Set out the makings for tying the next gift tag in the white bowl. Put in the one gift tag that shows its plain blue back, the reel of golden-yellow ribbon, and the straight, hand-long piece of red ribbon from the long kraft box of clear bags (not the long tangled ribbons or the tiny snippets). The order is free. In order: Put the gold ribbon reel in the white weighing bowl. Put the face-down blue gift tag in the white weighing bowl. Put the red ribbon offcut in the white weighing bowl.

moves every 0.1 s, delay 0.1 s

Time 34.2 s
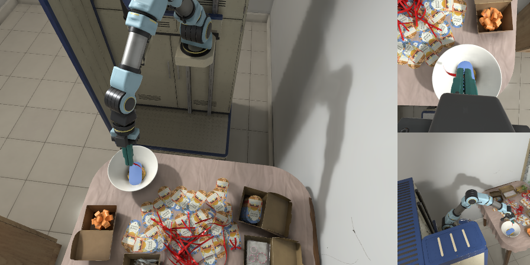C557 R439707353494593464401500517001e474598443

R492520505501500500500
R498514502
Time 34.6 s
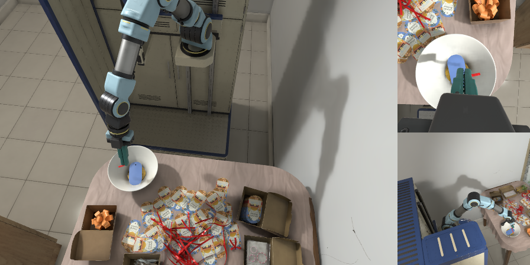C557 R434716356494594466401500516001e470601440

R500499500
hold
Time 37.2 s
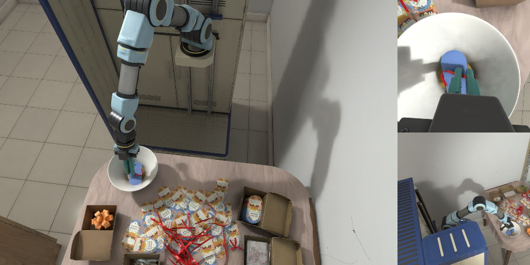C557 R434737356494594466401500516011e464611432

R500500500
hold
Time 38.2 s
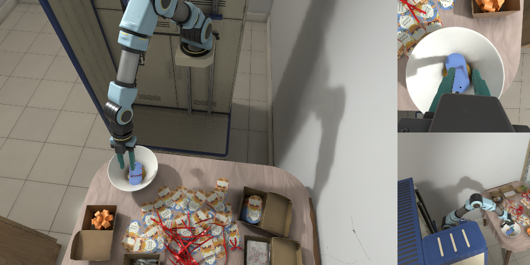C557 R434723356494594466401500517030e468605437

R500462500
R500471500
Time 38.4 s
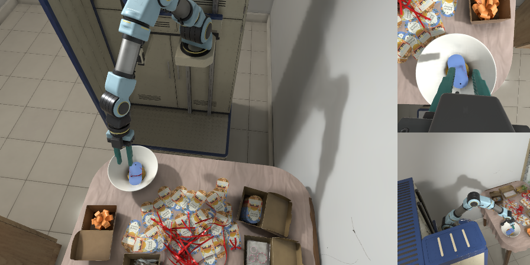C557 R434713356494594466401500517030e470600441

R500481501
R500489501
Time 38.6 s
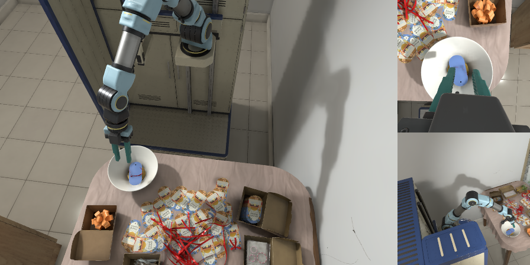C557 R434709356494594466401500517030e472598443

hold
R500499500
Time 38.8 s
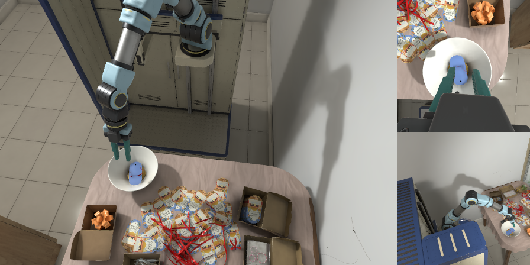C557 R434706356494594466401500517030e473597444

hold
hold
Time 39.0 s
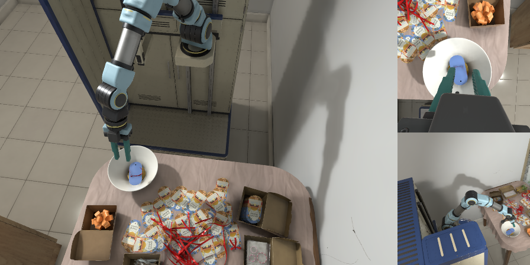C557 R434706356494594466401500517030e473597444

hold
hold
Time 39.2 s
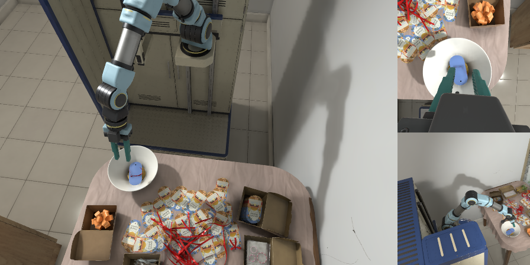C557 R434706356494594466401500517030e473597444

hold
hold
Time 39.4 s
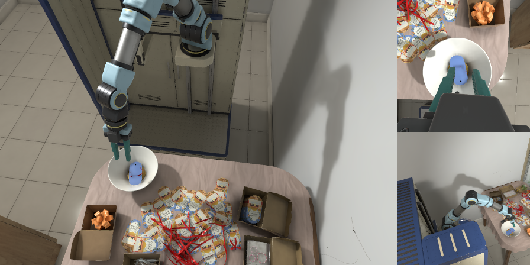C557 R434706356494594466401500517030e473597444

hold
hold
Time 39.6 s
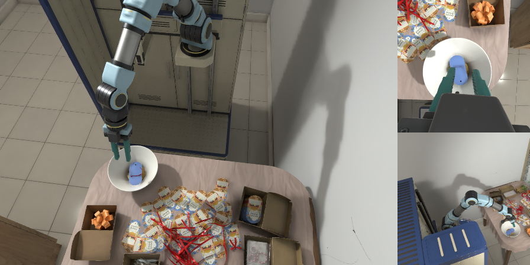C557 R434706356494594466401500517030e473597444

done
